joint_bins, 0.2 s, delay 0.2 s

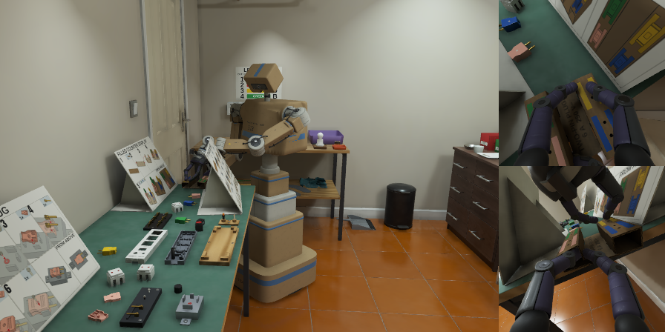R joints 9 -3 -25 81 -13 2 115, 504 21 22, 78 63 0, 56 -70 -43, 0, tips 0 -6 145, 0 8 145. L joints 59 -14 -59 51 13 -79 149, 614 38 48, 68 20 -70, 28 -96 0, 11, tips 0 14 146, 0 -14 147. Torso joints 415. Base. Camera 1580 1736 587, -61 -75 -24, -78 63 0

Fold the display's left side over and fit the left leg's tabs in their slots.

132 129 126 144 126 87 130 1 128 128 128 128 128 128 128 128 128 128 128 128 128 27 128 128 128 128 128 128 128 128 128 128
